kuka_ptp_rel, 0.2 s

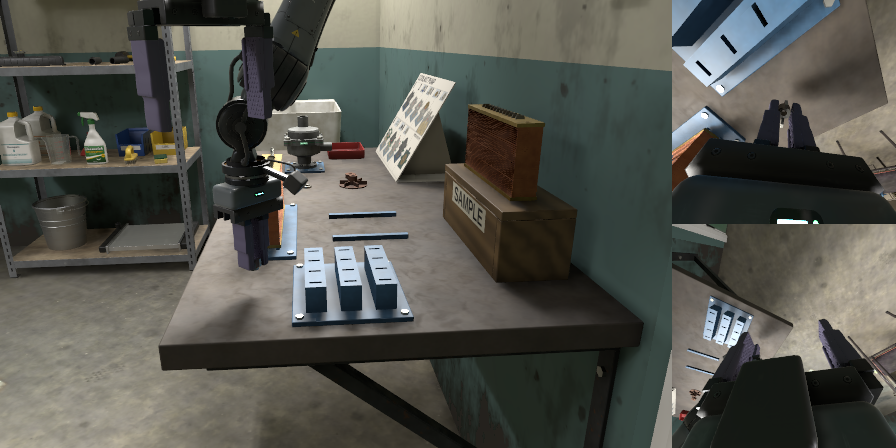R joints 16 -8 -32 86 7 -104 25, 463 1 315, 0 0 -100, 0 -100 0, 94. L joints 37 31 -105 81 -36 -36 -47, 255 170 57, 0 0 -100, 10 -99 0, 17. Torso joints 759. Base. Camera 903 -254 374, -69 64 -33, 68 73 -2

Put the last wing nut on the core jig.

R: PTP_REL {A1 -0.04, A2 0.03, A3 -0.01, A4 0.10, A5 0.00, A6 -0.07, A7 0.00}
L: PTP_REL {A1 0.77, A2 6.96, A3 0.24, A4 11.37, A5 -1.82, A6 -4.38, A7 3.45}
L: GRIP(0.0)
